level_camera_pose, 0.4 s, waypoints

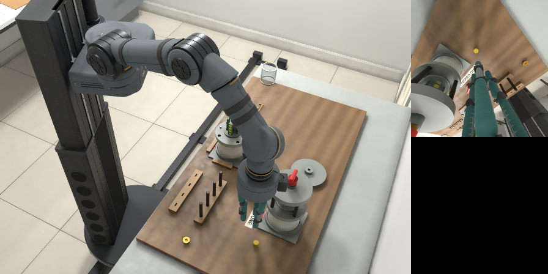R 125 965 633, 0 100 2, -57 1 -82, 28. Base. Camera 1070, 0 72 70, 100 0 0
R531741408500600502443501418028 B500500500

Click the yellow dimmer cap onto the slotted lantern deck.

R535752399500600500453500412028
